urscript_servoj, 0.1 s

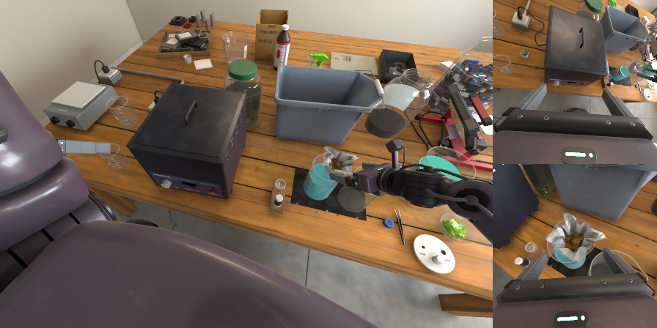R joints 45 52 -56 104 -46 -17 -108, 562 -104 206, 48 52 -71, 72 -70 -3, 110. L joints 157 10 65 143 84 36 -52, 205 437 418, 67 -11 -73, 15 -95 28, 110. Torso joints 788. Base. Camera 118 32 728, 51 26 -82, 44 -90 0
servoj([0.7881, 0.9057, -0.9768, 1.8225, -0.7958, -0.2893, -1.8857]) # right
rq_move(0) # right
servoj([2.7457, 0.1812, 1.1298, 2.4908, 1.4615, 0.6321, -0.9028]) # left
rq_move(0) # left
set_torso([0.788])
set_base([0.000, 0.000, 0.0000])

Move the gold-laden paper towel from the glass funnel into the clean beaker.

servoj([0.7810, 0.8525, -1.0013, 1.7603, -0.7580, -0.2988, -1.9284]) # right
set_base([0.000, 0.000, 0.0001])
